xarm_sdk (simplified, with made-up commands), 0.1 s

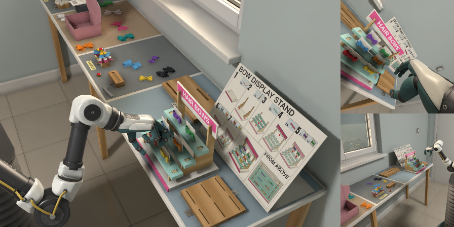R 516 -405 957, 20 -35 -91, 95 -17 27, 45, tips 14 17 124, 23 77 126, 6 77 125, -10 40 66, -22 39 59. Base. Camera 111 -1070 1735, 44 62 -64, 82 -58 0
arm.set_servo_cartesian([516.4, -404.6, 957.1, 163.3, 17.4, 74.8])
arm.set_gripper_position(394)
arm.move_thumb(14.4, 17.2, 124.2)
arm.move_index(23.3, 76.8, 125.6)
arm.move_middle(6.0, 76.6, 125.3)
arm.move_ring(-10.0, 40.2, 65.6)
arm.move_little(-21.7, 39.4, 59.4)
base.move(0.0, 0.0, 0.0)

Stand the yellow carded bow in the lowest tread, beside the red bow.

finish()
